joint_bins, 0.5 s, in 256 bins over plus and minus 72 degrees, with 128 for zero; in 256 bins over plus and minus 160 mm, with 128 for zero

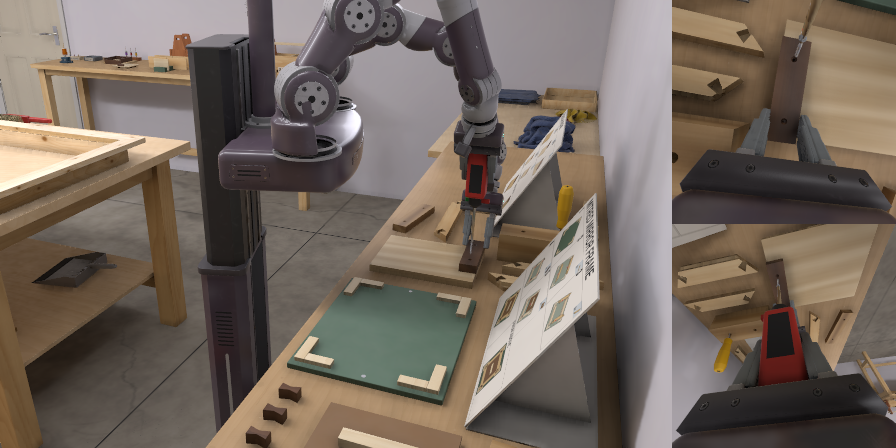R joints -19 32 5 122 -109 -20 56, 408 5 244, 12 39 -92, -96 27 -1, 46. L joints -1 55 39 70 52 34 28, 429 82 44, -11 -43 -89, -96 26 0, 39. Torso joints 886. Base. Camera 229 -1268 659, -10 91 -39, 99 10 0

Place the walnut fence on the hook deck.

129 129 131 127 134 128 121 98 128 128 128 128 128 128 128 1 128 128 128 128
